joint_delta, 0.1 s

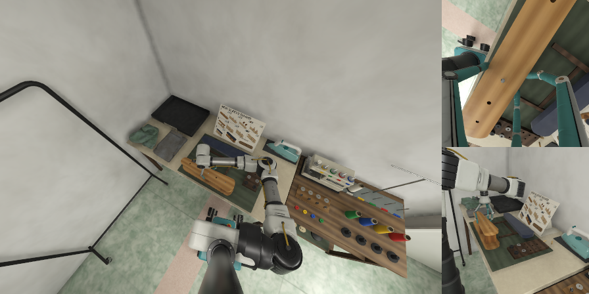R joints 72 -2 -97 96 72 -89 115, 413 198 922, -2 -5 -100, 97 -25 -1, 74, tips 0 -70 198, 23 19 198, -24 19 198. Torso joints 483. Base. Camera 43 14 1991, 48 11 -87, 23 -97 0

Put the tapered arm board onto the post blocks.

R496501498498497504498485t500541498i497471494m500475496
